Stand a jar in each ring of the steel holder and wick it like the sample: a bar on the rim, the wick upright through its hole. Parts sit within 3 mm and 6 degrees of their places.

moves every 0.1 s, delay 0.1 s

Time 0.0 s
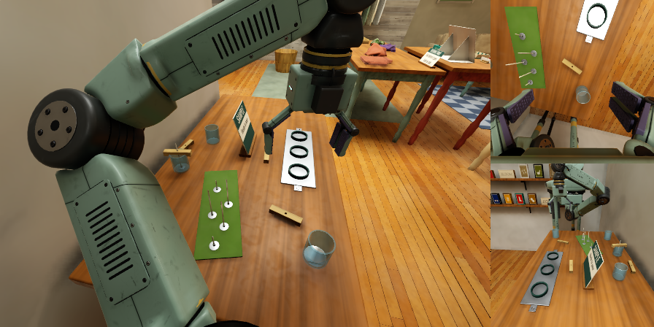C539 R530556329499600503600501506120e452535308

hold
B499499501
B496495504
B491489509
B486483514
B482478518
B479473521
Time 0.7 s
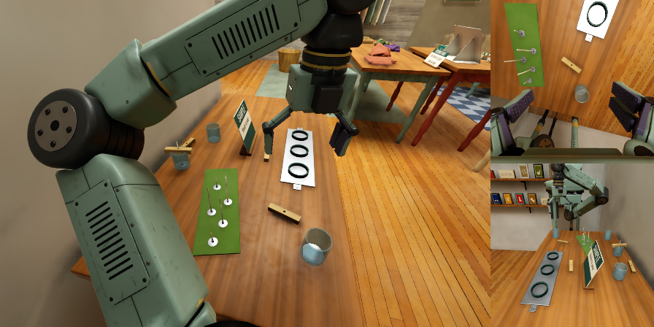C539 R530556329499600503600501506120e452535308

B475468525
B472464528
B470462530
B467458534
B466456535
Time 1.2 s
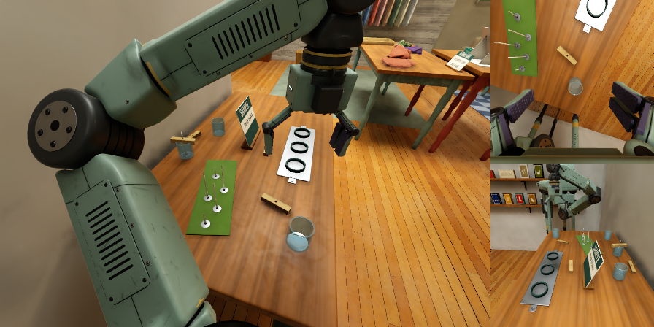C539 R530556329499600503600501506120e452535308

B465455535
B465454536
B465455536
B465455536
B466456535
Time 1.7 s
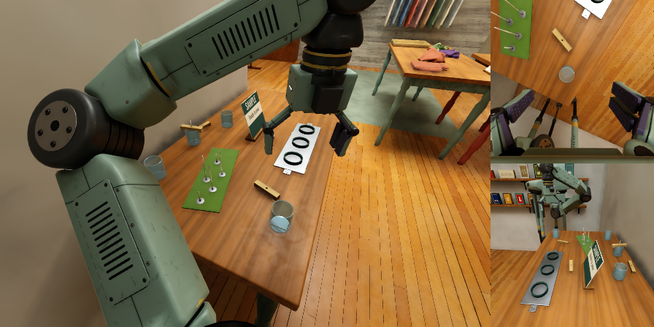C539 R530556329499600503600501506120e452535308

B469460532
B471462530
B473466527
B476470524
B480475521
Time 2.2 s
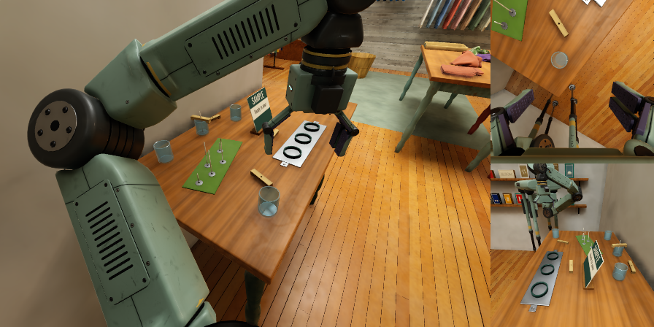C539 R530556329499600503600501506120e452535309

B484480517
B488485512
B492491507
hold
B500498501
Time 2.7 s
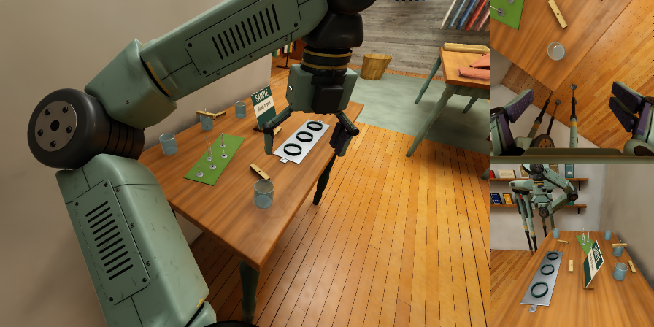C539 R530556329499600503600501506120e452535308

B501497502
B501493504
B501490506
B502487507
B502485509
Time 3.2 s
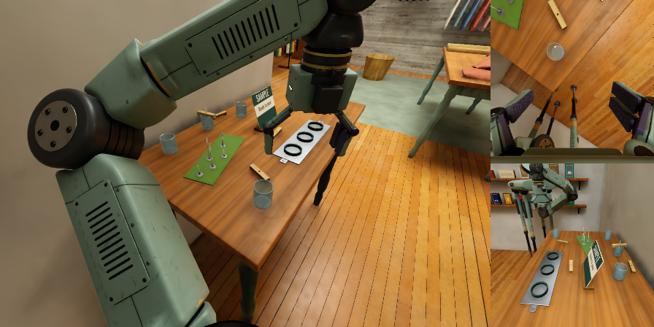C539 R530556329499600503600501506120e452535309

B503483510
B503480512
B503477513
B504475515
B505473516
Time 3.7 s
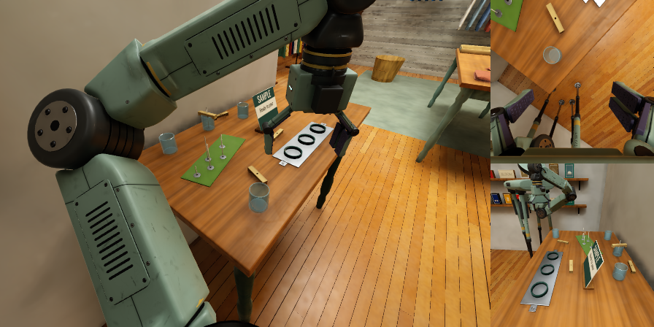C539 R530556329499600503600501506120e453535308

B505471518
B505469519
B505467520
B506465521
B506462522
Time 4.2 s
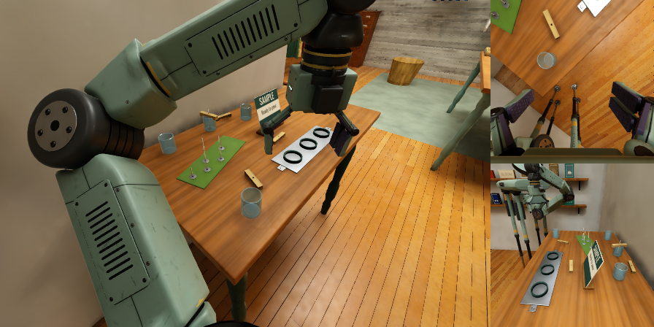C539 R530556329499600503600501506120e453535309

B507460523
B507459524
B507457526
B507457526
B508455527
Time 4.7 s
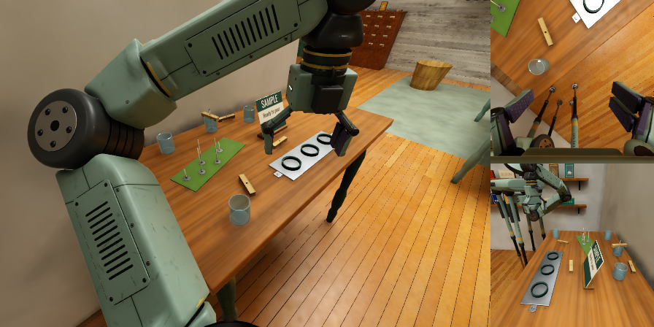C539 R530556329499600503600501506120e453535309

B508455527
B508455527
B508454527
B508452528
B508452528
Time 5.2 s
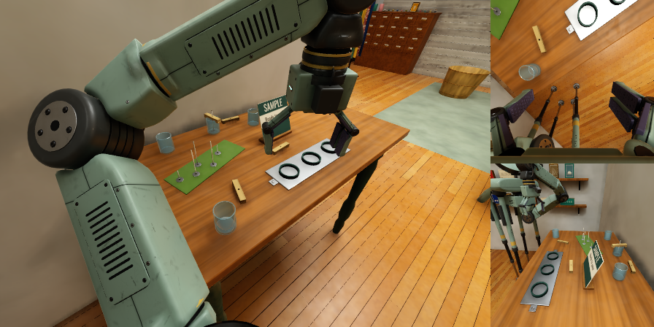C539 R530556329499600503600501506120e452535309

B508453528
B508453529
B508453528
B508451529
B509452528
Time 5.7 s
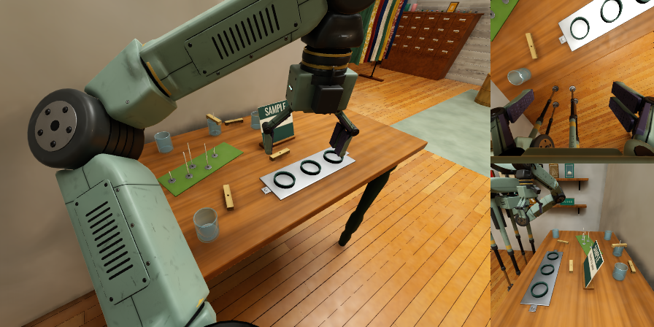C539 R530556329499600503600501506120e452535309

B508453528
B508455527
B508455527
B508456526
B507458525
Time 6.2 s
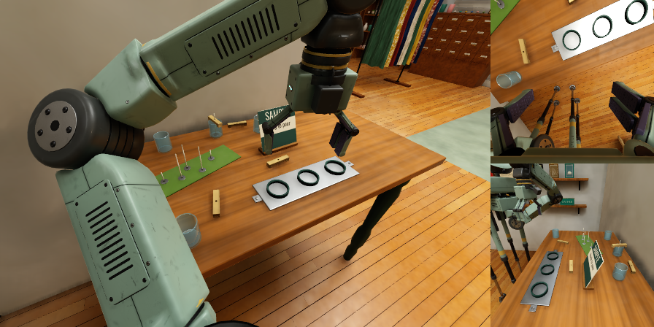C539 R530556329499600503600501506120e452535309

B507459525
B506462523
B506463522
B506464521
B506465520
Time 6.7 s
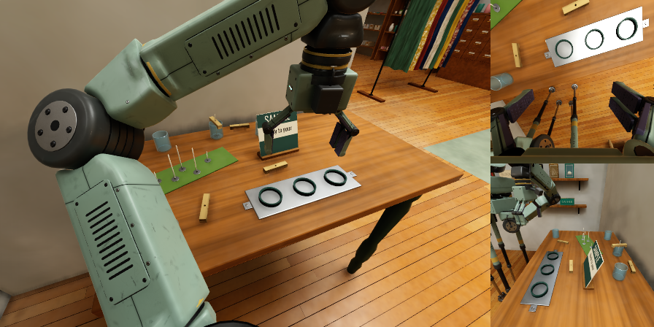C539 R530556329499600503600501506120e452535308

B505468519
B504471517
B504473517
B504475515
B504477513
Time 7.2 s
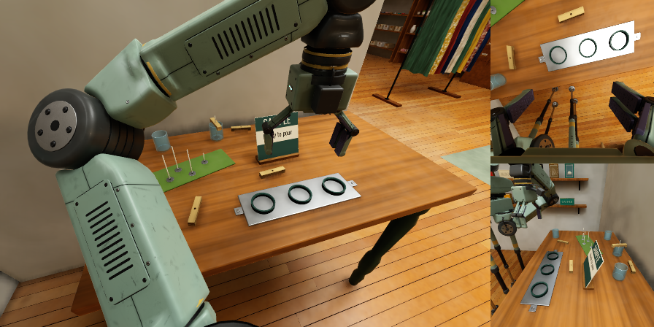C539 R530556329499600503600501506120e452535309

B503480512
B503482511
B502485509
B502488507
B502490506
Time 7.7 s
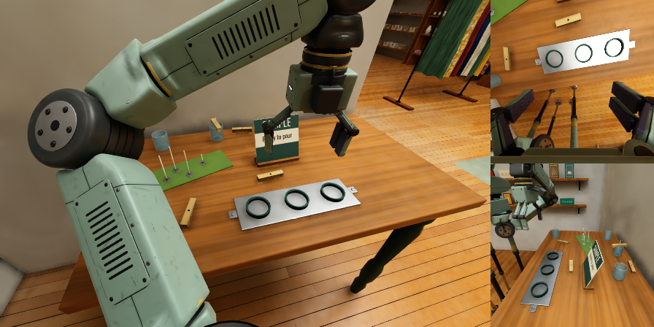C539 R530556329499600503600501506120e452535308

B501493504
B501496502
hold
hold
hold
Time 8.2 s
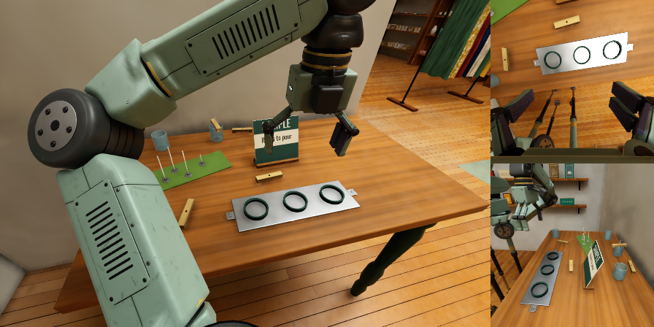C539 R530556329499600503600501506120e452535309

hold
R491502507500500500460
R480505514501500500460
R468509523503498500460
R461511529505497500461e473506480
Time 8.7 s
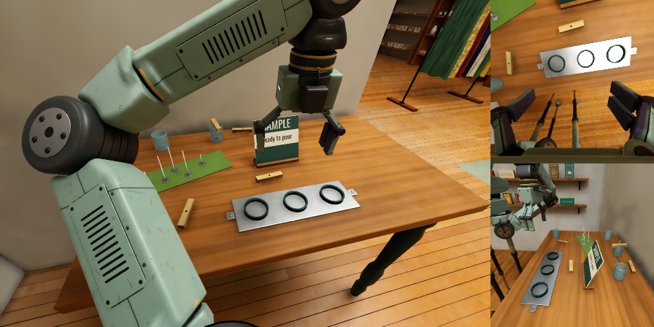C539 R526557332499600503600501506117e450537308

R457512532508496501500e471505475
R455511532511495502500
R455511533512495502500
R455511533513494502500e475508474
R455512534514494502500e477502469
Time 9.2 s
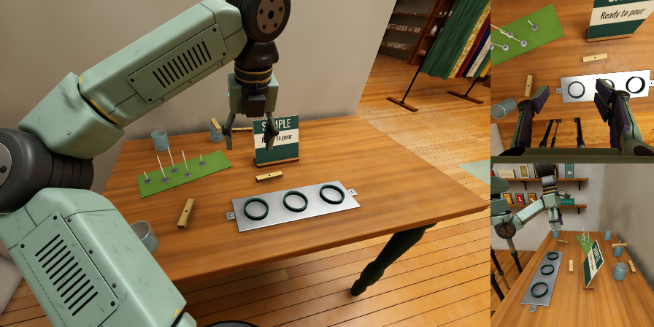C539 R503563349496598519599501514078e436543298

R455511533514494503500
R455511533513494503500
R455511533513494503500
R456511533513494503500
R455511533514493504500
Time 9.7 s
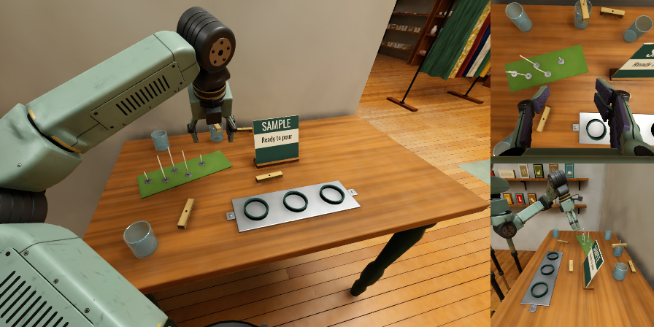C539 R479569367489591540597501525078e425547286

R456511533514493504500
R456511533513494504500
R455511533513494505500
R455511533513494505500
R456511533513494505500
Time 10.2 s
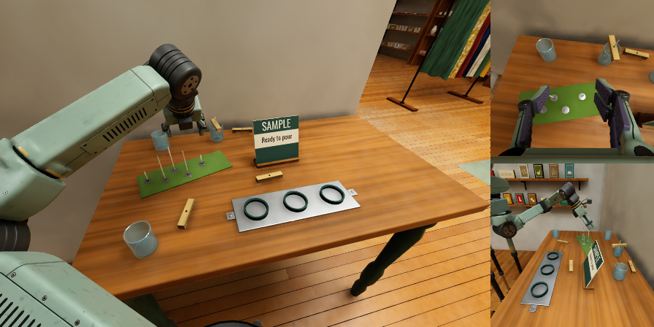C539 R456575384477578558593501536078e420555280

R457511533512494505500
R457512533510495504500
R458513532508496503500
R464512527506498502500
R472511522503499502500
